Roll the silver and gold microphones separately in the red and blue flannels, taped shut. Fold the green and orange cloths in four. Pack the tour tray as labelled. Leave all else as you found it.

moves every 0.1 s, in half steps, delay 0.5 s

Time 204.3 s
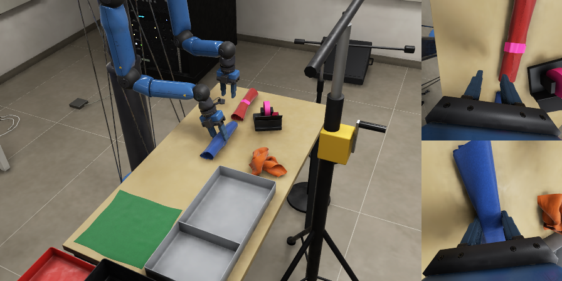C537 R499789629529595484583467455043e404723660 L510770689499600500588500452040e460723750

R499496503518500531500
R498496501516500532500
R498498501517500534500
R498498501519500533500
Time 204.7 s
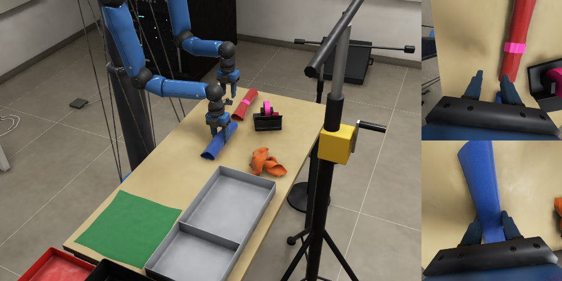C537 R498788629504600498588495452043e418722656 L510770689499600500588500452040e460723750

R498498501518500531500
R500500500517500529500
R500502500513500525500
R498502501509500518510
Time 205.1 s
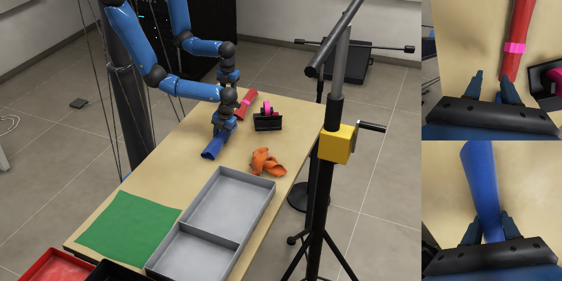C537 R498788629480597511585523453043e433717650 L510770689499600500588500452040e460723750

R496502502504500509507
hold
R496500502
R496500502500500500507
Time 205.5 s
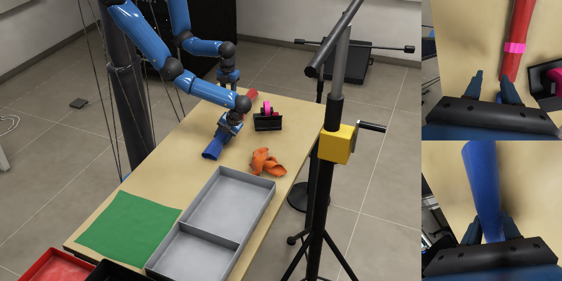C537 R498789629458587524577549458043e452707642 L510770689499600500588500452040e460723750

R498502501498500496500
R500500500496500493514
R496498502495500489500
R502502499492500484500
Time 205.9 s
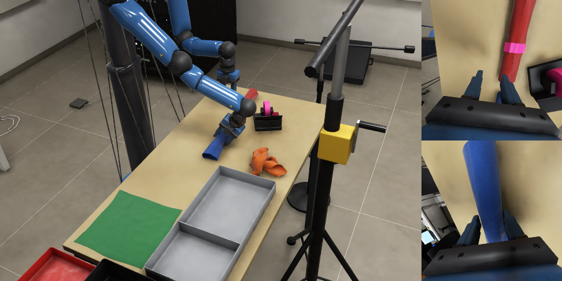C537 R498789630452584526574555460052e461698638 L510770689499600500588500452040e460722750

R498502501491500482500
R500502500487500479500
R498500501491500487500
R498498501497500495500
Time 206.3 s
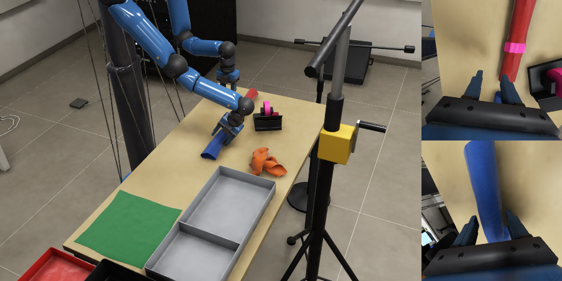C537 R497788630455586525575551459064e457703640 L510770689499600500588500452040e460722750

hold
hold
hold
hold
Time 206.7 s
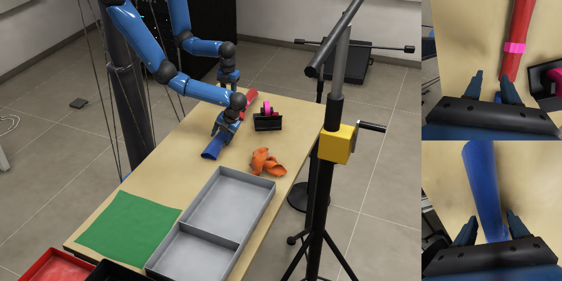C537 R497789630468593518581537455064e445712645 L511770689499600500588501452040e460723750

hold
hold
R500498500
hold
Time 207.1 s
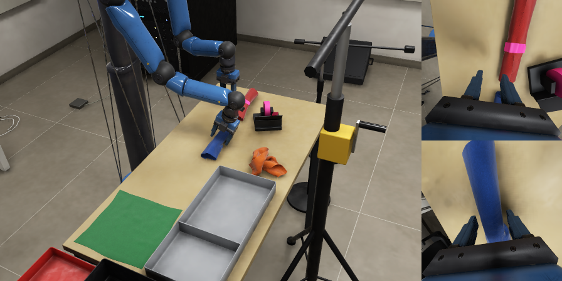C537 R497789630469593517582536455064e443713646 L510770689499600500588500452040e460722750

hold
R500502500493500486500
R498502501486500471500
R496502502481500467500
R496500502481500467500
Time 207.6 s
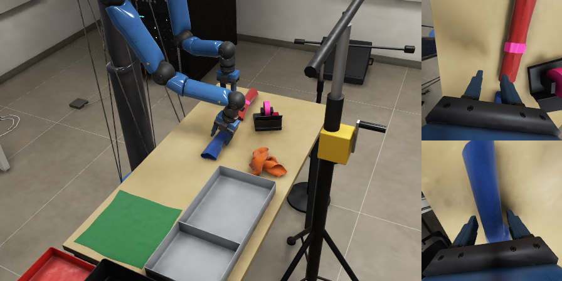C537 R497788630469593517582536455064e443713646 L510770689499600500588500452040e460722750

R498500501482500469500
R500500500482500469500
R500500500483500466500
R500502500483500466500
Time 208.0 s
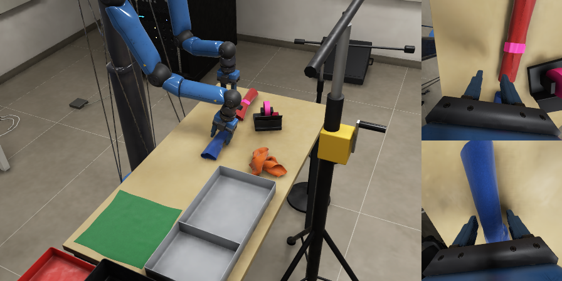C537 R497789630479597512585525453064e435716649 L511770689499600500588501452040e460723750

R500502500482500469500
R498500501483500471490
R500500500487500473500
R502500499490500480481
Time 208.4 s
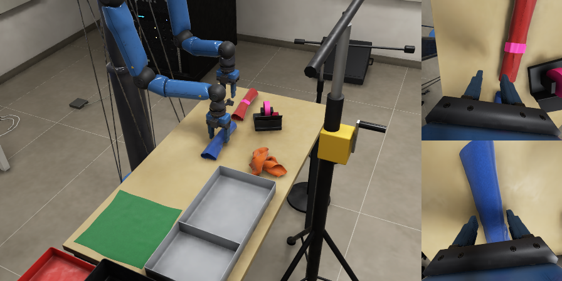C537 R497789630500600500588500452064e419721655 L510770689499600500588500452040e460722750

R502500499490500485500
R502500499492500484485
R502500499493500486500
R502500499495500489500
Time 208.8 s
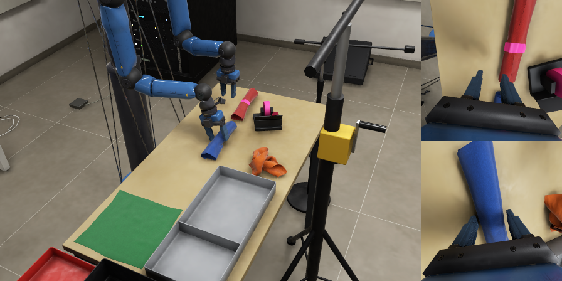C537 R497789630527595485583469454064e404723660 L510770689499600500588501452040e460722750

hold
R500500500499500498500
R502496499501500502500
R502492499504500507500
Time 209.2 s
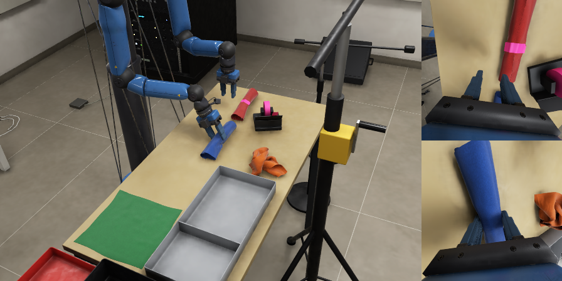C537 R497789630540589478578454457043e397722662 L510770689499600500588500452040e460722750

R502486499506500513500
R500482500509500518500
R500484500512500523500
R500484500514500529500
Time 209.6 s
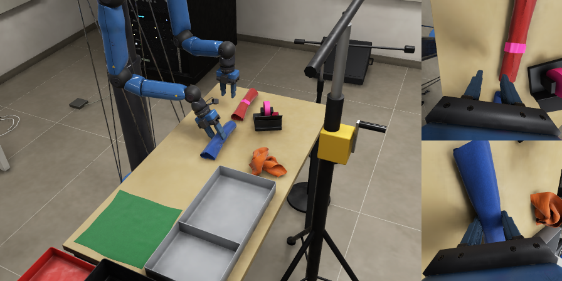C537 R497789630545586476575449458043e395722663 L510770689499600500588500452040e460722750

R500488500517500529500
R502492499518500531500
R500496500519500533500
R500496500518500531500
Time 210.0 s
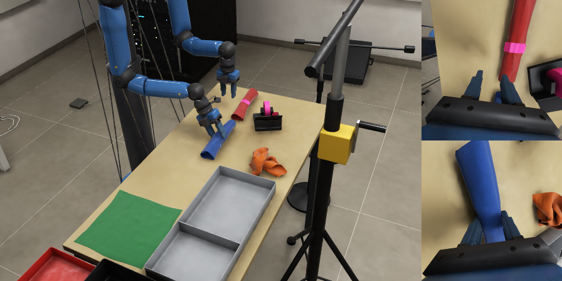C537 R497786630536591480580459456043e399723662 L510770689499600500588501452040e460723750

R500498500516500532500
R501498502516500532500
R502496499518500531500
R502496499518500531500
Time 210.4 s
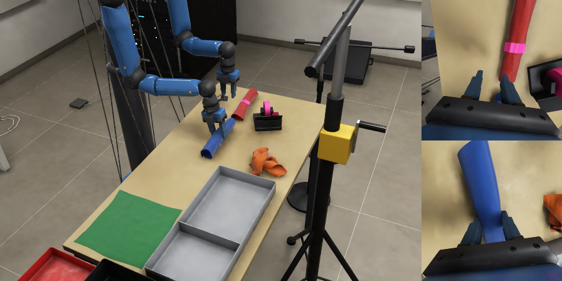C537 R497784630515599492587483453043e412722658 L510770689499600500588500452040e460723750

R500498500516500532500
R500498500516500532500
R502496499516500528500
R502496499513500521500
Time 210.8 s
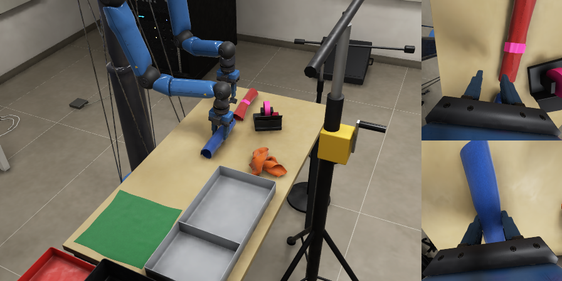C537 R497784630489599506587512452043e428719652 L510770689499600500588500452040e460723750

R500498500508500516500
R498496501506500513500
R498496501504500507500
hold
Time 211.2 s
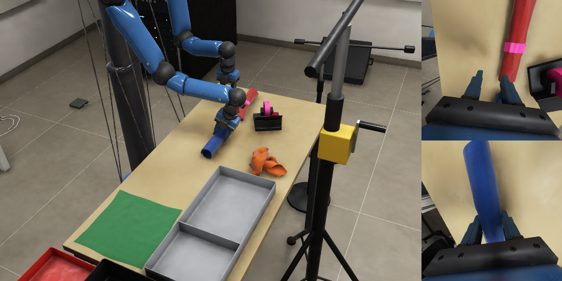C537 R497785630468593517582536455043e445711645 L510770689499600500588500452040e460723750

hold
hold
R500504500
R500510500
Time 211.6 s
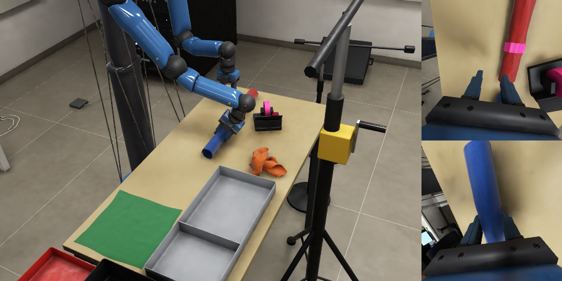C537 R498784629453584526574554460043e457703640 L511770689499600500588500452040e460722750

R500512500
R500514500
R500512500
R500508500
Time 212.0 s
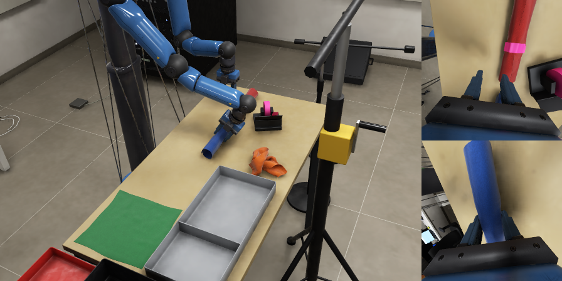C537 R498784629452584526574554460043e457702640 L510770689499600500588500452040e460722750

R500504500
R500502500500500500510
R500502500500500500506
hold
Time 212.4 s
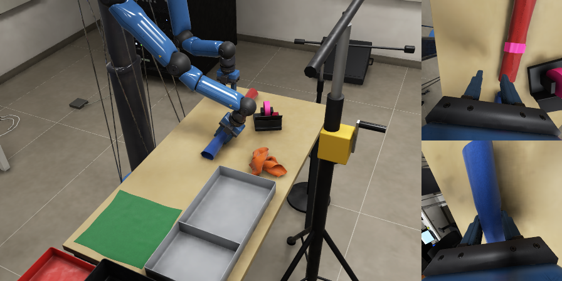C537 R498788629452584526574555460043e460700639 L510770689499600500588500452040e460723750

hold
hold
hold
R500498500499500498508
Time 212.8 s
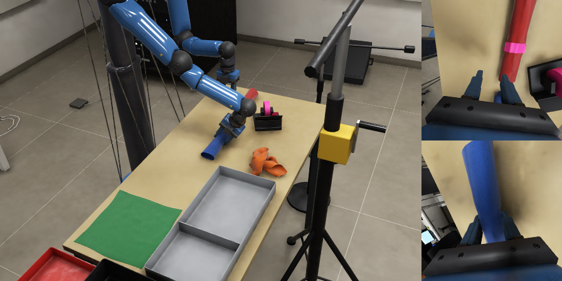C537 R498788629452584526574555460043e462698638 L510770689499600500588500452040e460722750

R498498501498500496500
R498498501496500493513
R500500500494500487500
R498502501492500484500
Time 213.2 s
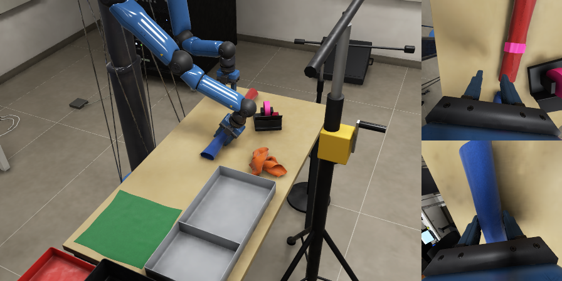C537 R498789629452584526573555460049e462698638 L510770689499600500588501452040e460723750

R498500501488500481500
R498500501487500478500
R499502503487500473500
R499502503485500470500
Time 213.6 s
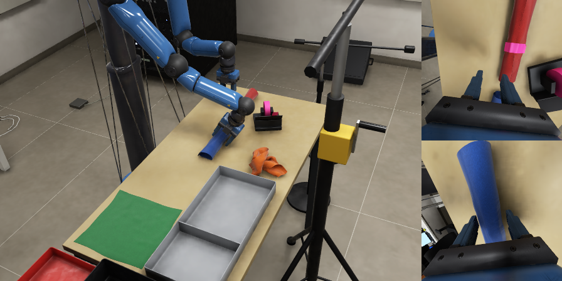C537 R498788630456586524576551459062e457702640 L510770689499600500588500452040e460722750

R500500500482500469500
R500500500482500469500
R500500500483500466500
R499502498483500466500
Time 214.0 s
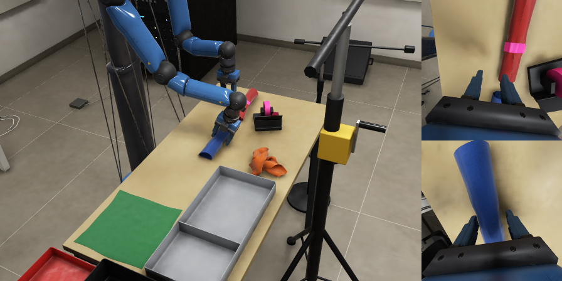C537 R498789629470594516582534455062e444712646 L511770689499600500588501452040e460723750

R500502500482500469500
R503500501482500469500
R502500499481500467500
R500500500485500470500
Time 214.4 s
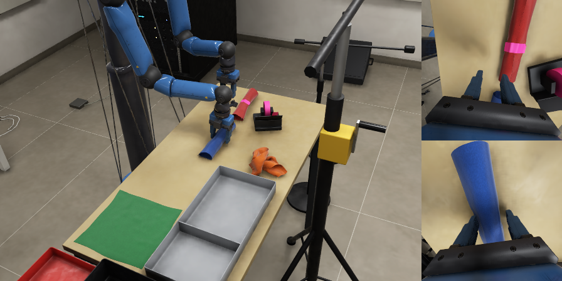C537 R497789630494600503588507452062e428719652 L510770689499600500588500452040e460722750

R498500501491500482500
hold
R502502499499500498500
hold
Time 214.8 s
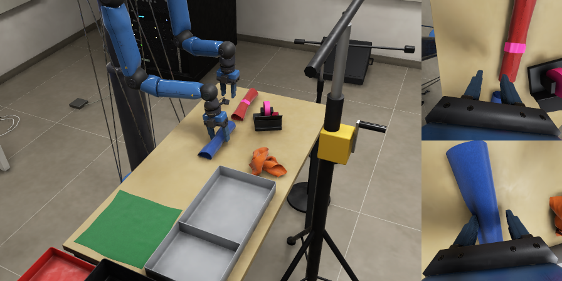C537 R498789630519598490586478453062e412722658 L510770689499600500588500452040e460722750

hold
hold
R496492502500500500504
R493486504499500498508
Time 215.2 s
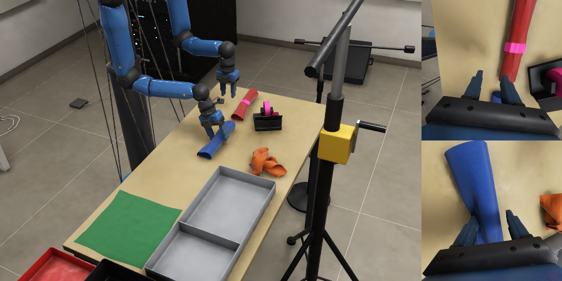C537 R498789630530594484582466455062e404723660 L510770689499600500588500452040e460722750

R491482504498500496500
R491478504497500495510
R489476505496500491500
R487474506494500487500
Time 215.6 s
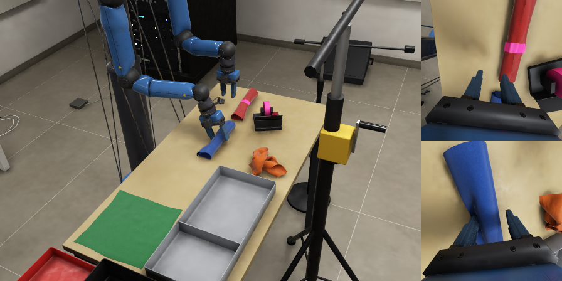C537 R498789630530594484582466455062e404723660 L510770689499600500588500452040e460722750

R487476506492500488500
R489480505493500490500
R496488504
R498496501499500498503
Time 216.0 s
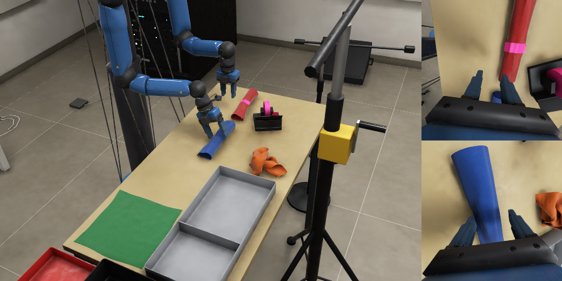C537 R496785630533593483581463455072e400723661 L510770689499600500588500452040e460722750

hold
hold
R500500500
hold
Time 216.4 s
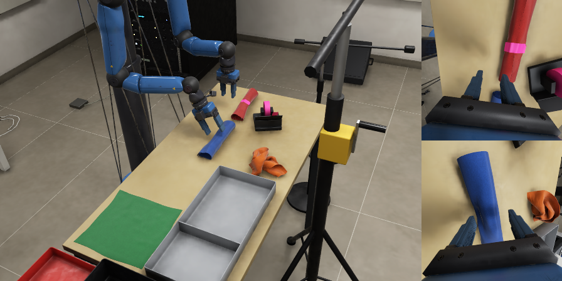C537 R493780632540589478578454457072e392722663 L510770689499600500588500452040e460722750

hold
R502514499
R504528498500500500503
R504530498
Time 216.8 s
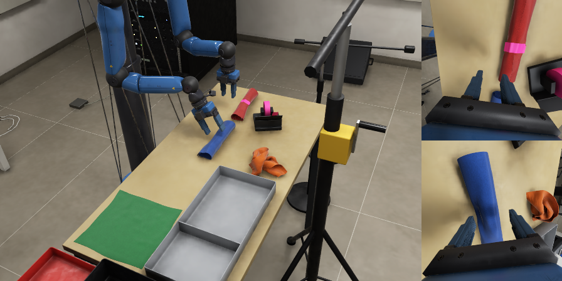C537 R493779632541588477578453458075e391722663 L510770689499600500588500452040e460722750

R504528498500500500495
R502520499
R502512499500500500485
R505508497
R509506496500500500481
